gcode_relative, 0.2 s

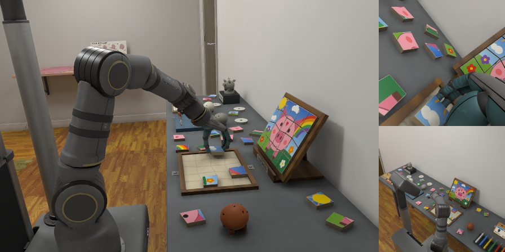R 403 310 32, 0 0 -100, 99 17 0, 38, tips 13 11 104, 20 62 105, 5 61 105. Base. Camera 262 -549 420, 6 94 -33, 100 -8 -5

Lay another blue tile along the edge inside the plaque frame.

G91 G1 X0.0 Y0.1 Z-6.9 A0.0 B0.0 C0.0 S23.0
